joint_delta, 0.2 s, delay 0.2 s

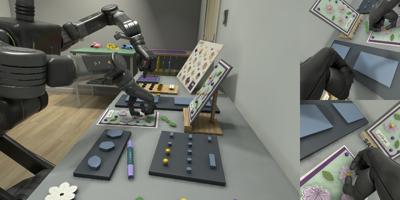R joints 95 39 -94 111 53 -63 61, 528 -82 5, 0 0 -100, 93 36 0, 7, tips 18 31 107, 18 62 108, 6 44 74, -10 40 66, -22 40 59. L joints 136 47 -124 116 88 -42 35, 503 138 113, 0 -1 -100, -82 57 0, 0, tips 21 -44 80, 18 -46 124, 7 -44 75, -10 -40 66, -22 -39 60. Torso joints 181. Base. Camera 644 -815 325, -11 94 -32, 99 13 3

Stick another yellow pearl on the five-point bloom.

R500498500496501501498500t500500500i500499500m500500500r500500500l500500500 Lt500499500i500498501m500500500r500500500l500500500 B500500500
